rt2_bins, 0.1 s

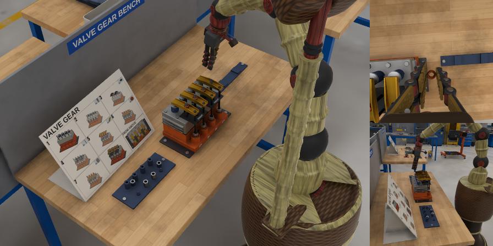R 612 -185 211, 18 1 -98, 13 -99 1, 18. Base. Camera -424 941 1451, 50 -47 -72, -70 -71 -2

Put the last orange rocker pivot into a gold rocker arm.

0 117 140 136 128 130 130 236 128 128 128
